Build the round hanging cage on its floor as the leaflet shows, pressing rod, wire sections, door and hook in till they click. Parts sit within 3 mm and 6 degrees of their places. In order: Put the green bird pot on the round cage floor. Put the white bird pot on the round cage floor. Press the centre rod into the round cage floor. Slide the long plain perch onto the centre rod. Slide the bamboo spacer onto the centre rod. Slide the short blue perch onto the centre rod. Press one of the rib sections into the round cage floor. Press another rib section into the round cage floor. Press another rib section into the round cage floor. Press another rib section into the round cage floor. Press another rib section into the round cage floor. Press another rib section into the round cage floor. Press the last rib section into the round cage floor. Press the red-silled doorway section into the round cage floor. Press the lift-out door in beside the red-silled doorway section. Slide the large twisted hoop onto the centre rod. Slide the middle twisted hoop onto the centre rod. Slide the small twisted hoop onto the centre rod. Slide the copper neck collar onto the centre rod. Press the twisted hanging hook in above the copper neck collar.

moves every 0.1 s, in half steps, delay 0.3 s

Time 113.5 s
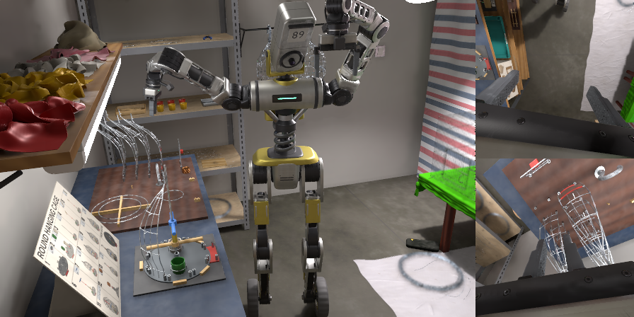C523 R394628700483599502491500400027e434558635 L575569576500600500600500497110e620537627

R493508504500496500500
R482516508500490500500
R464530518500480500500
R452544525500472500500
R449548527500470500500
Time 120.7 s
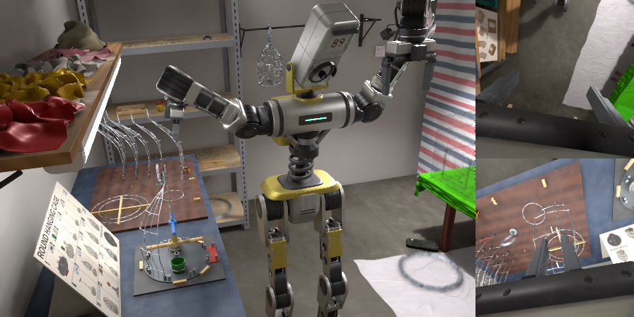C523 R434627606484599498514500401021e451560536 L607569513500600500597500523110e636537574

hold
R499500498500502500500
R497502490500510500500
R492504477500520500500
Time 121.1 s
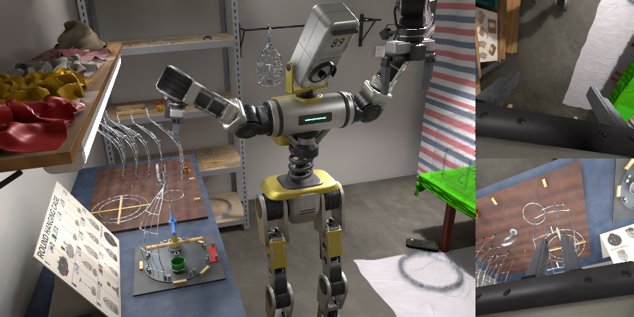C523 R434627606484599498514500401021e451560537 L607569513500600500597500523110e636537575

R485506458500538500500
R481508439501554502500
R478510430501564502500
R478510425499570503500
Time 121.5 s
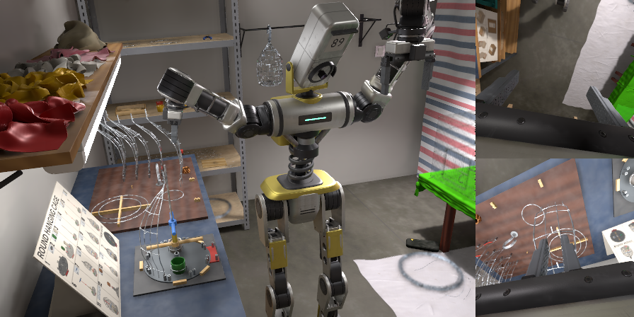C523 R432628602484599499502500400021e452561534 L607569513500600500597500523110e636537575

R477510423498570501500
R477512423498570501500
R477512423499572503500
R477510423499572503500
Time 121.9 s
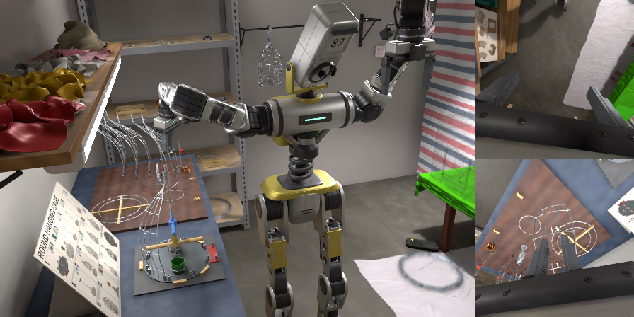C523 R428630587485598508455500411021e462569518 L607569513500600500597500523110e636537575

R477510423500572500500
R477512423500570500500
R479512422501570502500
R479510422499572503500
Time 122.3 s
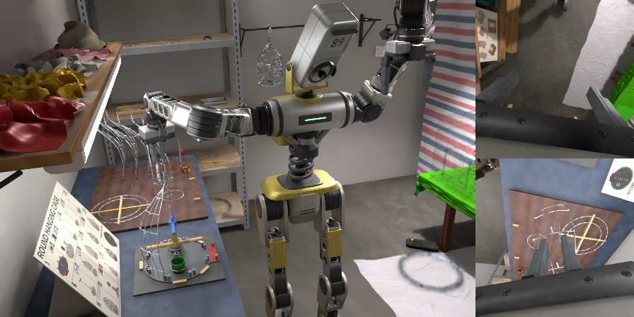C523 R422633570490598515416500445021e472581506 L607569513500600500597500523110e636537575

R479510422498572501500
R479512422500572500500
R479512422500572500500
R479512422500570500500
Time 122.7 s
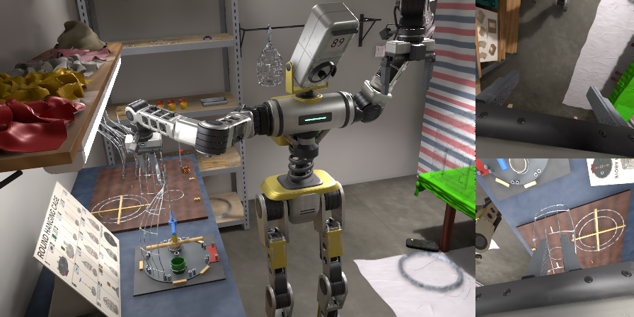C523 R418635553499598519400500495021e477590502 L607569513500600500597500523110e636537575

R478510421500570500500e487500505
R478512421500572500500e486480508
R479512420500572500500e481474511
R478510418500572500500e476472514
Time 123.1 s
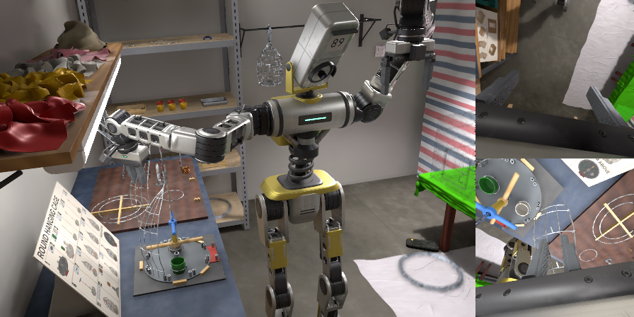C523 R413638536510598518411500546021e475596502 L607569513500600500597500523110e636537575

R477510419501572502500e476482514
R481512423501568502500e476496511
R507518448500550500500
R535522473500530500500
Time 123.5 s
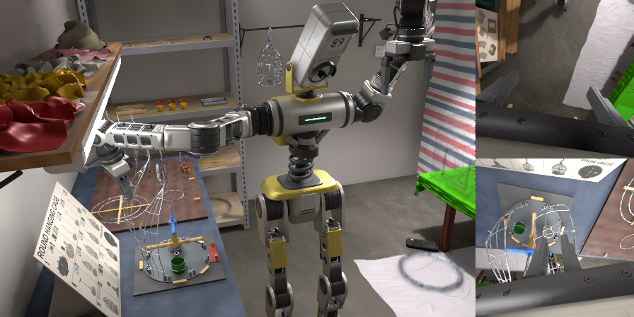C523 R408641518518598511447500585021e471591504 L607569513500600500597500523110e636537575

R550518494498514501500
R547512505
R527508507
R507504505502500499500
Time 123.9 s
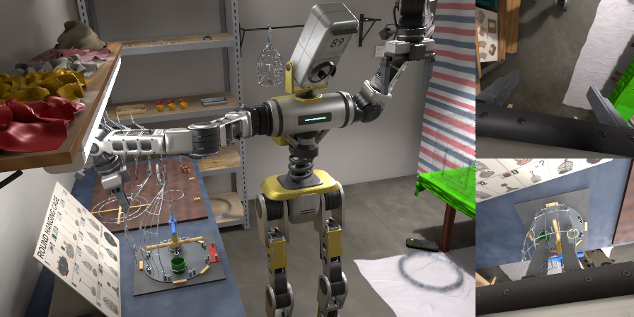C523 R411645508520598505477500597021e471592504 L607569513500600500597500523110e636537575

hold
hold
R505502501500502500500
R508504502499502498500
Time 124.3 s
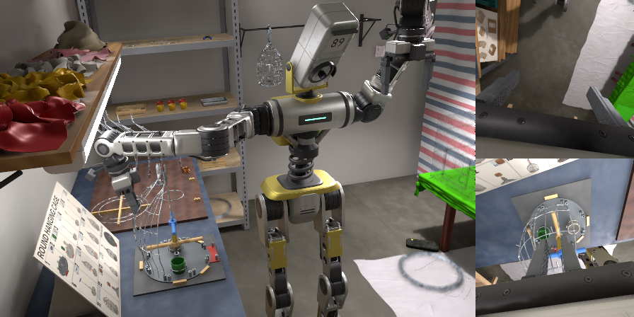C523 R416646509520598505478500597021e477593502 L607569513500600500597500523110e636537575

R505506501499502498500
R501510502
R500516500
R500520500
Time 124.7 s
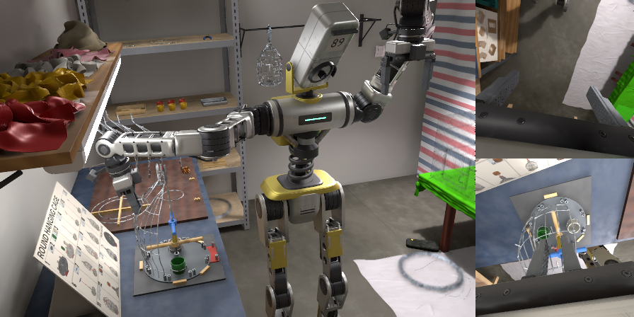C523 R417647510521598504479501598021e478593501 L607569513500600500597500523110e636537575

R500520500
R500518500
R500510500
hold
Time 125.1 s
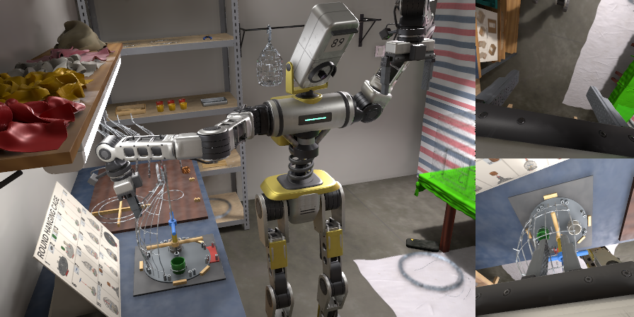C523 R418651510521598504479501598021e478594501 L607569513500600500597500523110e636537575

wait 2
R499512498
R497520499
R497528499
R496536498e496510500
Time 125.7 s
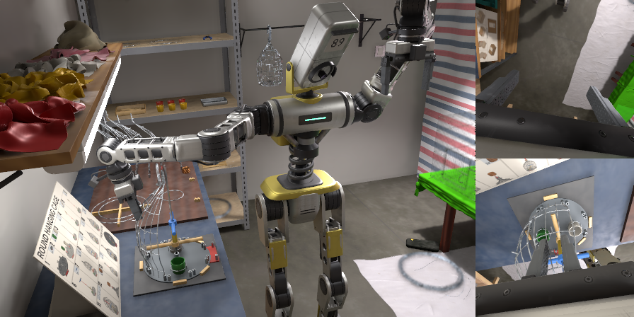C523 R417652510521598504479501598021e478595501 L607569513500600500597500523110e636537575

R496536498e500506500
hold
hold
hold
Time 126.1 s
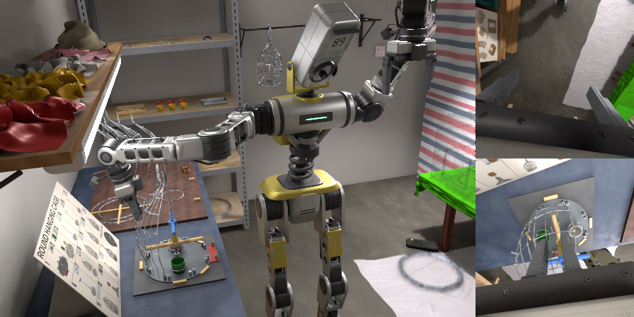C523 R418652510520598504479501598021e477596501 L608569513500600500597501523110e636537575

R497526499
R498518501
R498508501
R500500500500500500510
R500498500500500500506
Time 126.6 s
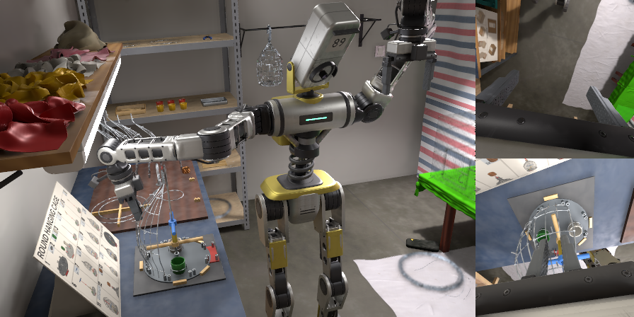C523 R418652510521598504479501598021e477595501 L607569513500600500597500523110e636537575

R500496500
R496478500
R487460498
R472460495
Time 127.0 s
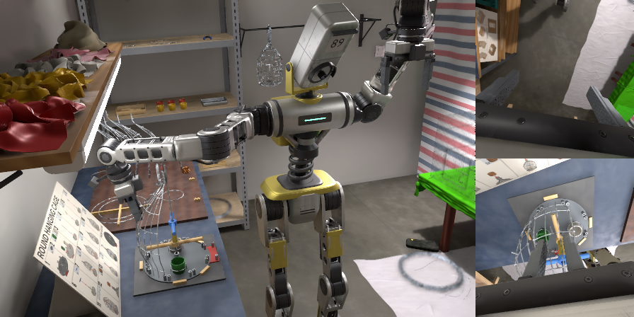C523 R417652510521598504479501598027e478595501 L606569513500600500597500523110e636537575

R460470495500498500500
R454480504500488500500
R454488517500472500500
R475492540501452502500
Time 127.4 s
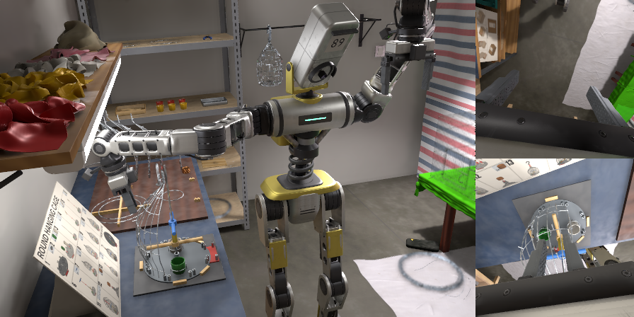C523 R413645509521598504479501598027e475592503 L607569513500600500597500523110e636537575

R499492558499436503500e511492496
R513492566498430501500e525488491
R514492568498430501500e525490491
R511492567500428500500e523492492
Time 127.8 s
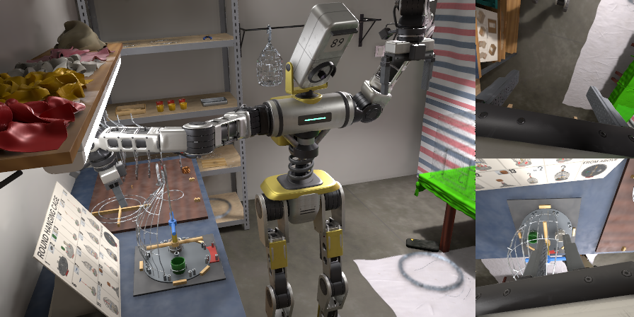C523 R406642515519598510453500589027e467592506 L606569513500600500597500523110e636537575

R511492567500428500500e524488493
R511492567500428500500e520484495
R511492567500428500500e515482498
R510492566500428500500e514476501
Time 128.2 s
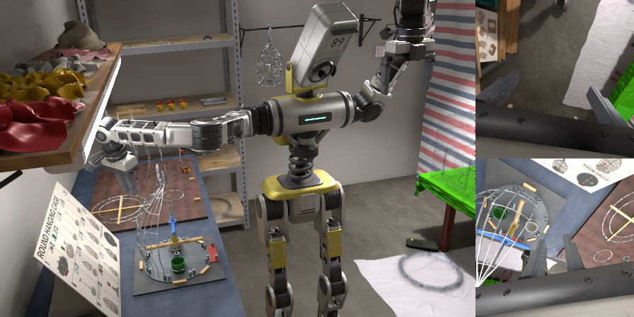C523 R409640530511598517415501553027e473589504 L607569513500600500597500523110e636537575

R509492564498428501500
R512492565500428500500
R512492565500428500500
R511492563499428498500
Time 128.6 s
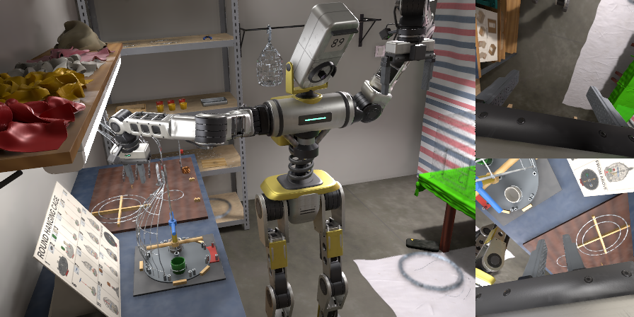C523 R411639544500598519400500502027e476585504 L607569513500600500597500523110e636537575

R511492563499430498500e488450523
R510494557500436500500e487452526
R509496548502446499500e487460526
R506498527502468499500e493478516
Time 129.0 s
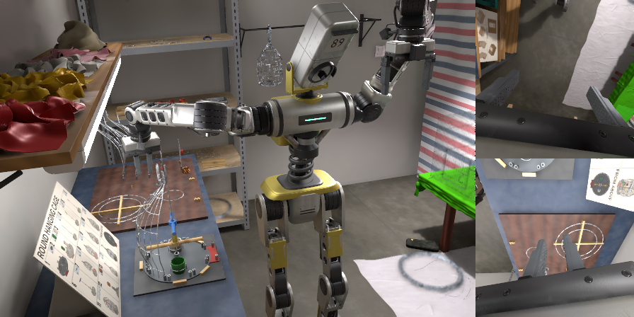C523 R414637558491598515413500450027e476577506 L607569513500600500597500523110e636537575

hold
hold
R499500498
B499500500
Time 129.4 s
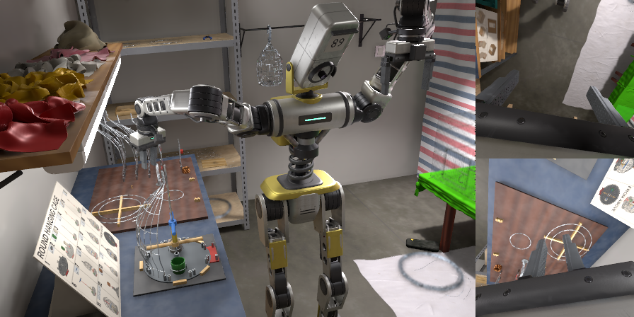C523 R415636567487598512433500426027e474568511 L607569513500600500597500523110e636537575

B493500497
B483500492
B472500486
R499500505 B461501481
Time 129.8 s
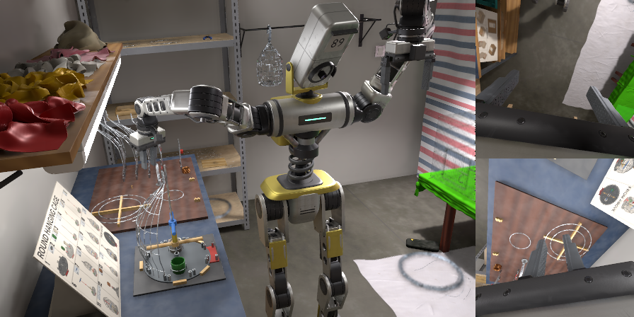C523 R415636567487598512433500426027e474568511 L607569513500600500597500523110e636537575

B451501477
R500500504 B444501474
B439502471
L498500501 B436502470
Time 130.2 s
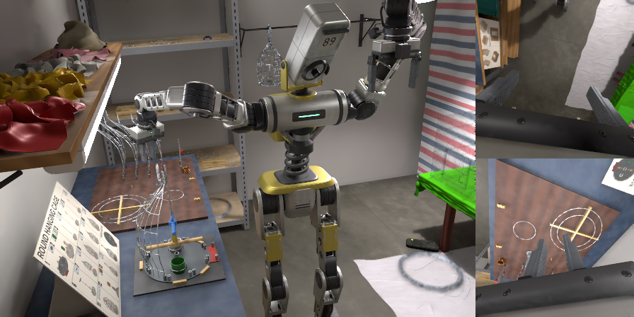C523 R411636586487598513430500429027e468568525 L600569524500600500598500519110e633537582

L500500500 B434502469
B436502470
B440502471
B446501474
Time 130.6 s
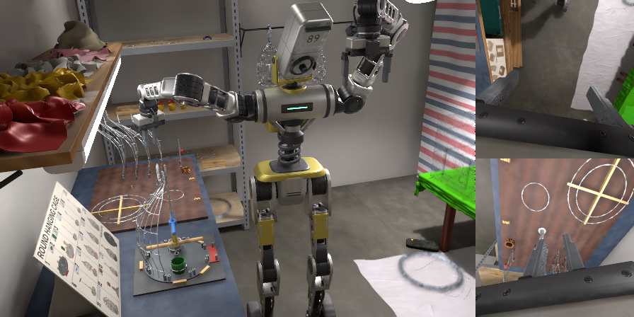C523 R406636626489598514424500435027e457568558 L588569546500600500600500510110e626537601

B453501478
B463501482
R500500496 B473500487
L502502496 B485500492
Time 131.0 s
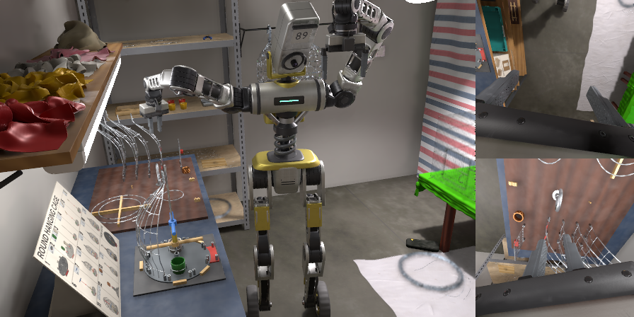C523 R404636664490598514418500442027e449568593 L578569569500600500600500502110e621537621

hold
hold
R501498497
hold
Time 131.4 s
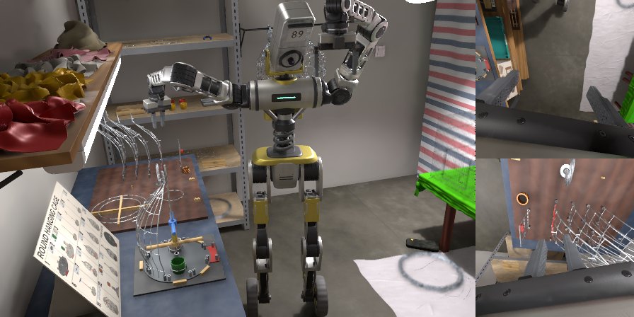C523 R404636679490598515416500445027e446568610 L575569579500600500600500498110e619537630

hold
hold
hold
hold
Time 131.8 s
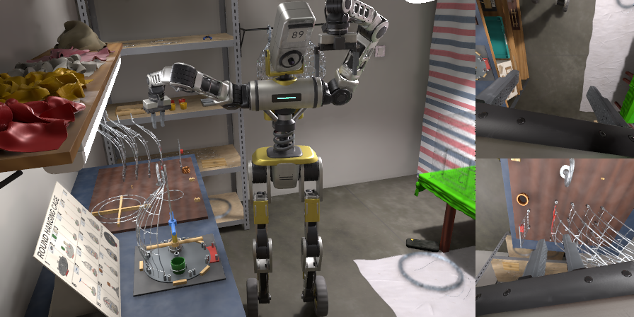C523 R404636678490598515416500445027e447568609 L575569578500600500600500498110e620537630

L500500500
hold
R502500503500496500500
R507502512500488500500
R512504525500476500500
R521506545500460500500
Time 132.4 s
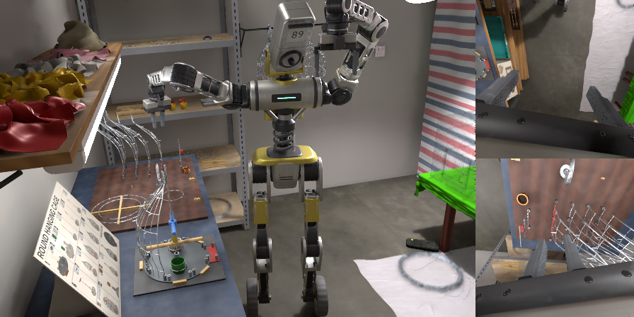C523 R404636678490598515416500445027e447568609 L575569578500600500600500498110e619537630

R525508559499446498500
R520510562499440498500
R501510557500440500500
R470510547500444500500
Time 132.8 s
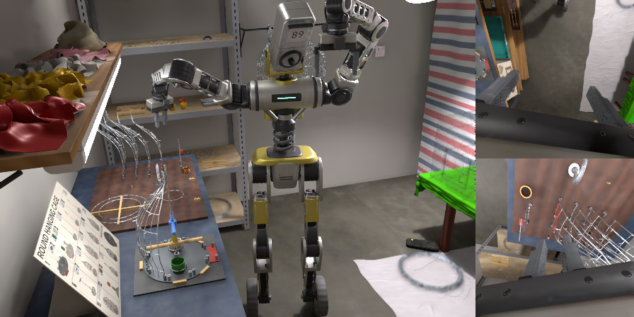C523 R406637683488598513428500431027e445564614 L575569577500600500600500498110e619537630

R439508538502448499500e464494567
R411506530502454499500
R394506524500458500500
R386506519500460500500
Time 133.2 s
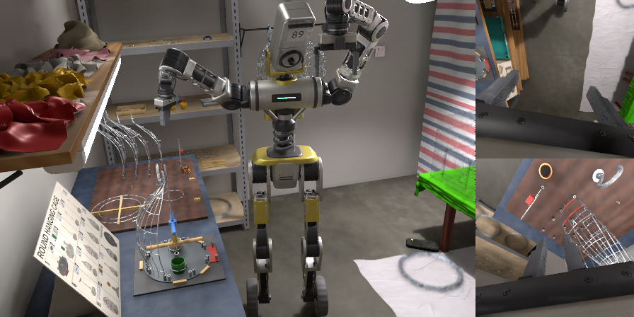C523 R406639696484599506464499407027e437558629 L576569578500600500600500498110e619537630

R388506518500462500500
R397504518500464500500e454558545
R416504514501470502500e459566533
R442504508501480502500e472552523
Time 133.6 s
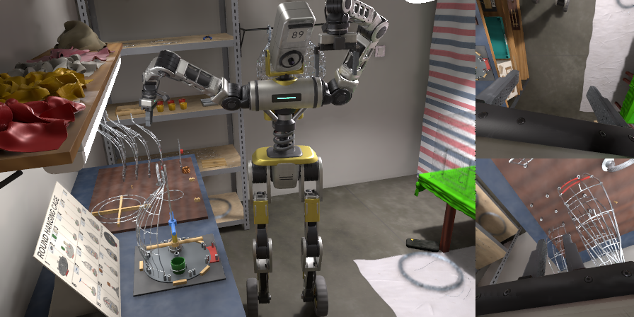C523 R384640701484599500497500400027e428563642 L575569578500600500600500498110e619537630

R467500503498490501500
R487498501
R497500502501500502500
hold
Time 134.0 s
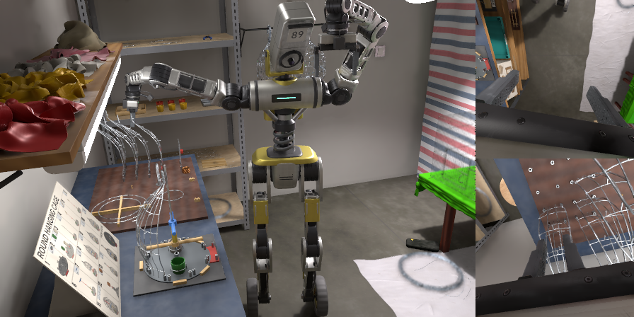C523 R366641704485599497519500402027e419575650 L575569578500600500600500498110e619537630

hold
R496518498
R492538498
R490550499
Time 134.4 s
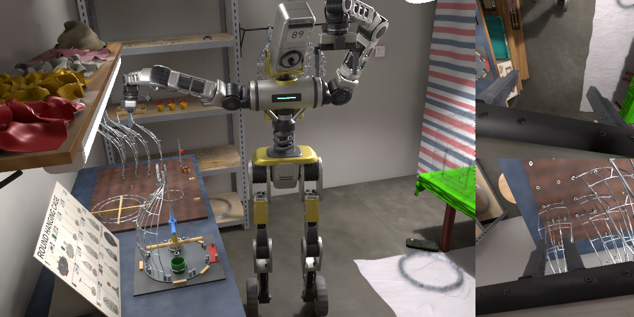C523 R365641705484599497521500402027e419576651 L575569578500600500600500498110e619537630

R492548498
R495532499
R497514499
R500506500
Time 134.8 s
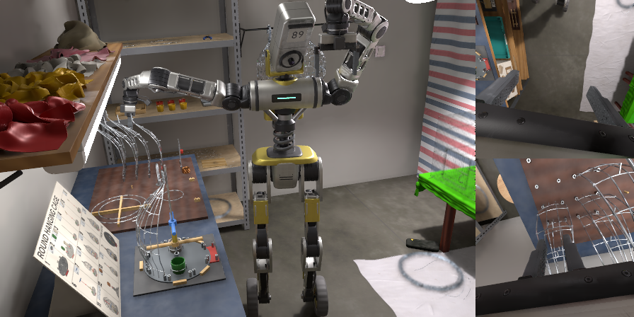C523 R363648704484599497521500402027e418579652 L575569578500600500600500498110e619537630

hold
hold
R499500498500500500473
hold
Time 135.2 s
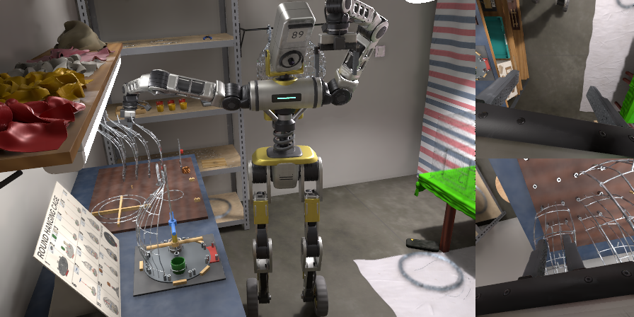C523 R363653704484599497520500402027e417581653 L575569578500600500600500498110e619537630

hold
hold
hold
hold
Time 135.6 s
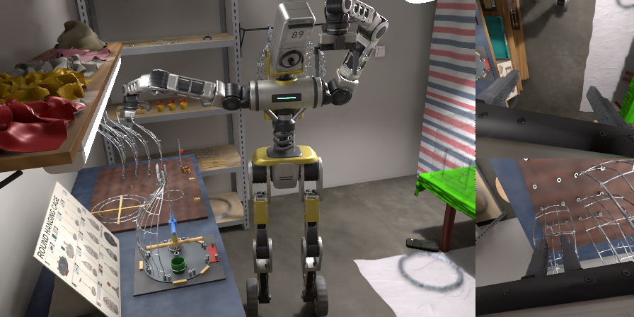C523 R363653704485599497520500402021e417581653 L575569578500600500600500498110e619537630

R498482501
R501462502
R524446505
R553444511
R582442518e524450477
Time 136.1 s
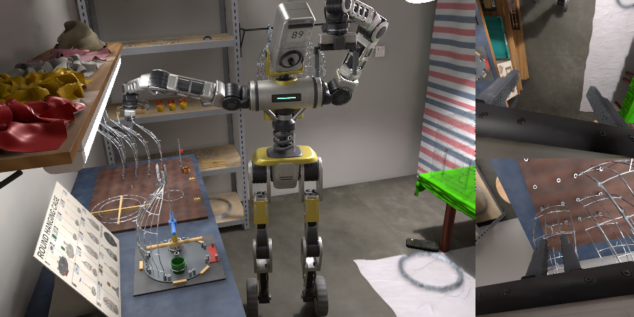C523 R362650704485599497520500402021e417580653 L575569578500600500600500498110e619537630

R603446524
R612448523
R611446524
R607442517501496497500
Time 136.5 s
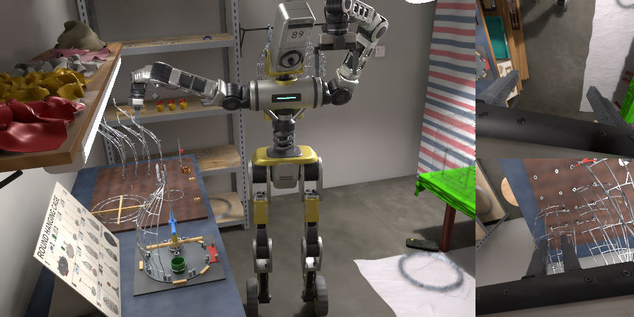C523 R376638707484599497520500402021e421573648 L575569577500600500600500498110e619537630

R601436507499490498500
R591424489499482498500e539454480
R577418474499474498500
R559432471500476500500
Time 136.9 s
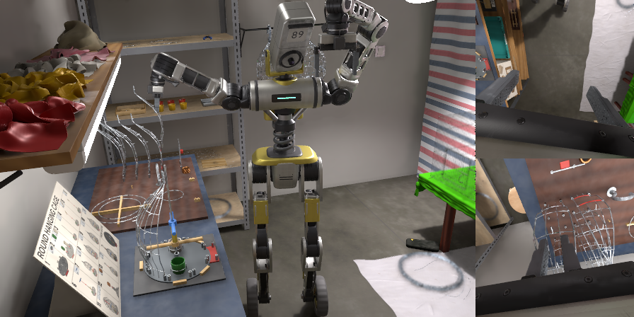C523 R399626711484599497522500403021e426564644 L575569578500600500600500498110e619537630

R540454477502482499500
R521478488501490497500
R507494496499496498500
hold
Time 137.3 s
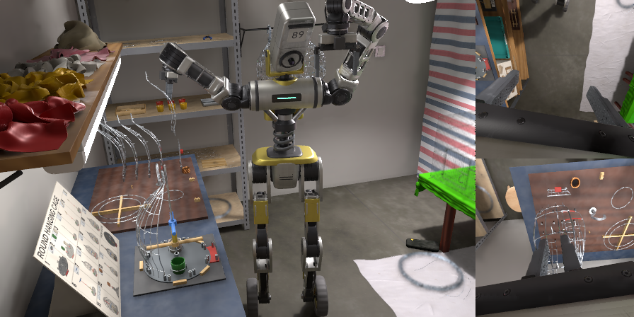C523 R414611706484598494538500407021e435555639 L576569577500600500600500498110e619537630

hold
B501500501
B509500508
L500500500 B523500522
L501502495 B538501536
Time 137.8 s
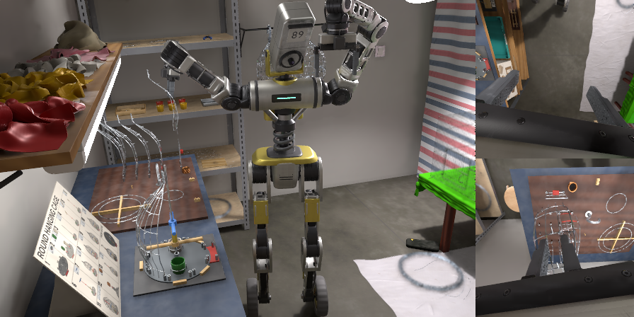C523 R416609705485599493541500409021e437553638 L575569578500600500600500498110e619537630

B549502547
R500498493 B555503552
B555503553
B549502548
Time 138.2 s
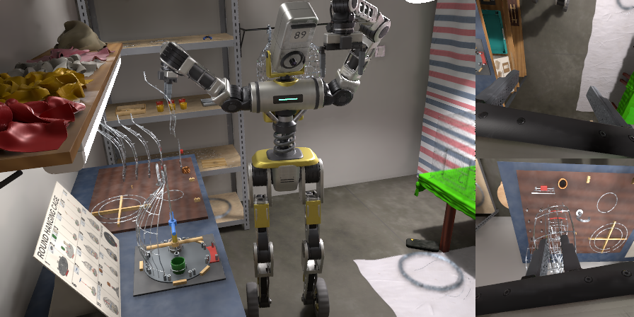C523 R414609689486599492546499411021e439553623 L581569572500600500600500504110e622537626

B538501538
B524501524
R500500507 B509501509
R499500510
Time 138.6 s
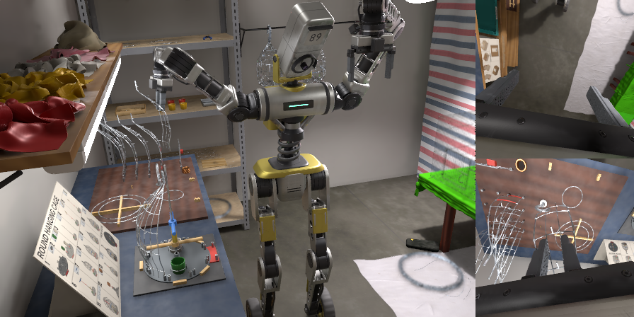C523 R415609644487599491559500419021e450554583 L598569554500600500598500520110e630537615

hold
hold
hold
hold
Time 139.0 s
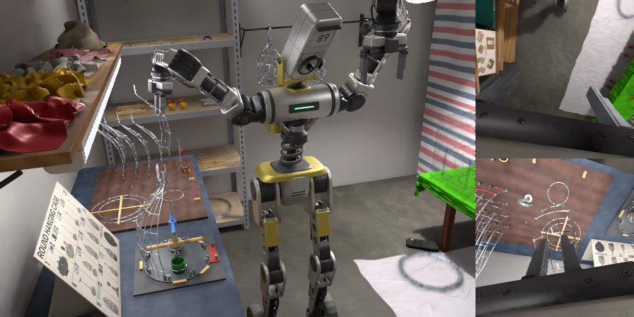C523 R416609633487599490563500422021e454553573 L603569551500600500597500524110e632537613

hold
R499500498500498500500
R499506482500492500500
R500512463500482500500
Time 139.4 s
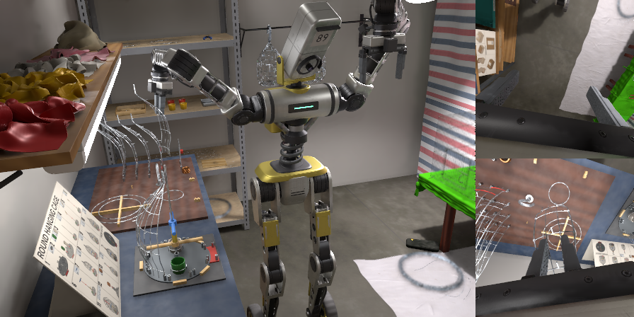C523 R416609634487599490563500422021e453553574 L603569551500600500597500524110e632537613

R498522432498464501500
R495532404498448501500
R495538387498440501500
R494538381498438501500
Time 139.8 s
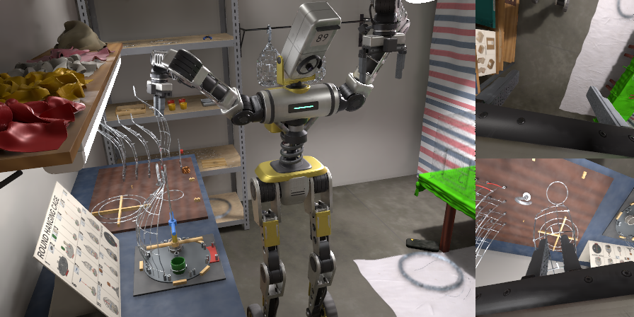C523 R416610630488599489568500426021e455554572 L603569551500600500597500524110e632537613

R496538380498436501500
R494540381498436501500
R494540381496436500500
R495538383496436500500
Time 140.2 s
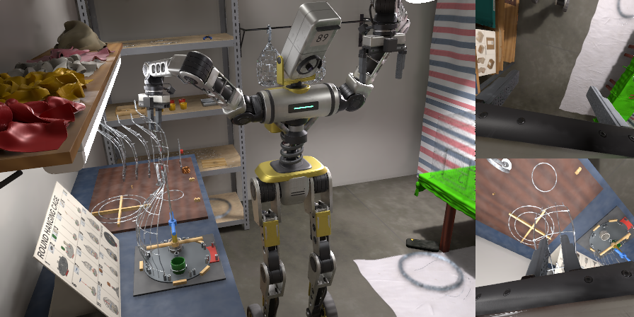C523 R415618607493598484592500461021e466554562 L603569551500600500597500524110e632537613

R497538382498436501500
R497540382498436501500
R495540383497436499500
R493538384497438499500
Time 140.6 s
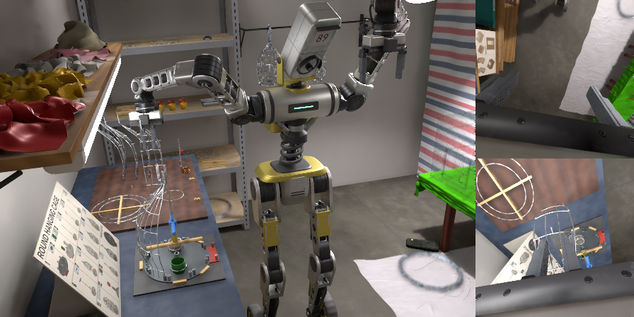C523 R414627581502598481600500509021e474556556 L603569551500600500597500524110e632537613

R493538384497438499500e486524487
R497538386497440499500e481528488
R506536402497450499500e489528485
R518532418497462499500e500526484
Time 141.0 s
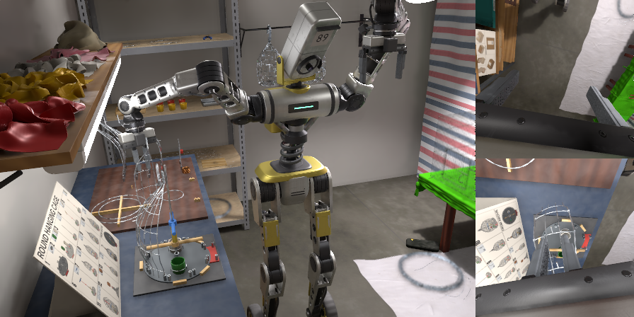C523 R413636555511598484584499555021e475561552 L603569551500600500597500524110e632537613

R529522442498478501500e514516485
R534514462
R522508483500498500500
hold
